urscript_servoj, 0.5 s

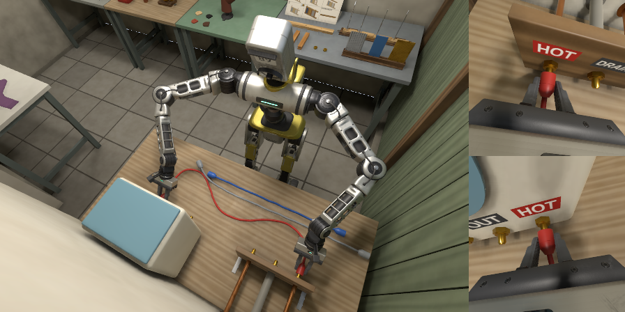R joints 90 57 -120 88 -130 33 -115, 579 -362 59, 62 -4 -78, -7 -100 0, 29. L joints 67 53 -86 78 -125 38 -143, 618 337 59, 65 -4 -76, -6 -100 0, 29. Torso joints 446. Base. Camera 808 225 1172, -44 -28 -86, -41 91 -8
servoj([1.5623, 0.9950, -2.0999, 1.5364, -2.2731, 0.5741, -2.0150]) # right
rq_move(188) # right
servoj([1.1659, 0.9288, -1.4963, 1.3678, -2.1849, 0.6602, -2.4891]) # left
rq_move(188) # left
set_torso([0.446])
set_base([0.000, 0.000, 0.0000])

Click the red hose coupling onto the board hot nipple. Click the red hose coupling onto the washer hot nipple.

servoj([1.5590, 0.9552, -2.1020, 1.4698, -2.2194, 0.5526, -2.0560]) # right
rq_move(255) # right
servoj([1.1763, 0.8802, -1.4977, 1.2885, -2.1422, 0.6522, -2.5397]) # left
rq_move(212) # left
set_base([0.000, 0.000, -0.0002])
